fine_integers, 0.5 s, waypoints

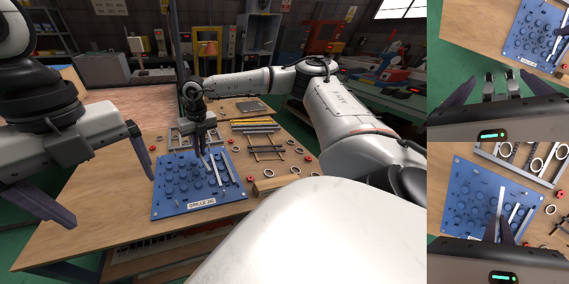R 471 -303 948, 0 -1 -100, -28 -96 1, 11. L 372 -22 1093, 0 0 -100, 0 -100 0, 128. Base. Head -43 39. Camera 132 -59 1344, 57 -53 -63, -68 -73 0
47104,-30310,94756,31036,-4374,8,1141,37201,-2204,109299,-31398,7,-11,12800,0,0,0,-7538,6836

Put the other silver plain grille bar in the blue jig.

49774,-19931,92225,30353,-8000,38,41,37203,-2192,109293,-31410,6,-2,12800,-2,1,0,-7538,6836
